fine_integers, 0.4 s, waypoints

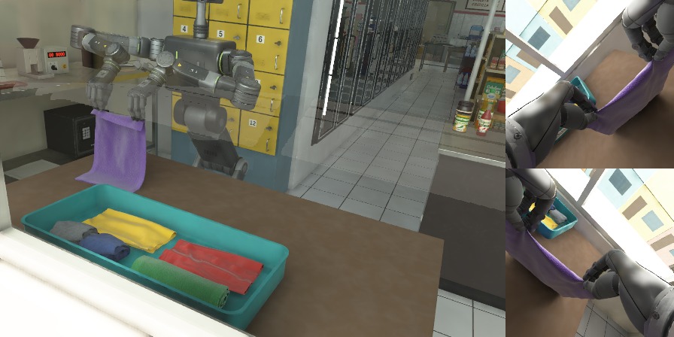R 501 -88 1051, 14 0 -99, 98 17 14, 0, tips 14 39 124, 21 54 126, 5 52 125, -13 47 122, -27 49 109. L 503 81 1050, 14 0 -99, -97 19 -14, 0, tips 16 -38 125, 22 -53 126, 5 -51 125, -12 -47 122, -28 -49 110. Base. Camera 1576 1057 1463, -84 -39 -38, -46 89 9
50097,-8839,105149,19530,23199,1350,0,1380,3935,12409,2100,5404,12638,524,5228,12534,-1281,4718,12197,-2715,4851,10916,50311,8090,104976,-19232,23408,-1348,0,1596,-3847,12501,2198,-5264,12637,485,-5105,12545,-1235,-4678,12171,-2763,-4896,10955,0,0,0

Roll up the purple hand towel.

45849,-8780,101410,19675,23575,926,0,2041,7451,10503,1954,3178,11567,498,4219,11971,-1281,4711,12197,-2706,4848,10916,46076,8122,101383,-19387,23786,-998,0,2007,-7710,10400,1850,-2894,11512,484,-4030,11945,-1225,-4727,12149,-2755,-4893,10955,2,1,0
